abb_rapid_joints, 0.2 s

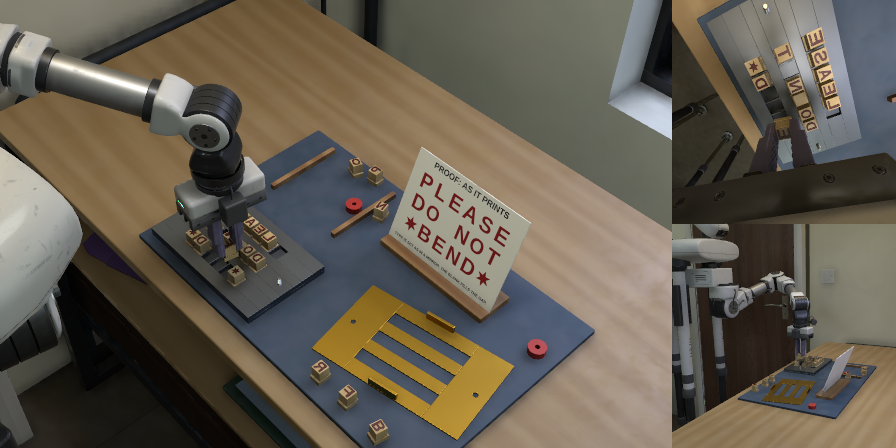R joints -69 107 94 133 80 75 -131, 589 16 75, 0 -1 -100, 93 -36 0, 16. Torso joints 600. Base. Camera -46 -636 1036, 56 41 -72, 59 -81 0
MoveAbsJ [-69.3,107.0,94.2,133.4,80.1,75.1,-131.0], vmax, fine, tool0;
g_MoveTo 15.8;
Set_torso [599.9];
Set_base [0.0,0.0,0.0];

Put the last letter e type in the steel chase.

MoveAbsJ [-71.7,107.6,95.2,133.4,80.3,74.5,-137.4], vmax, fine, tool0;
g_MoveTo 0.0;
Set_base [0.2,0.0,0.0];
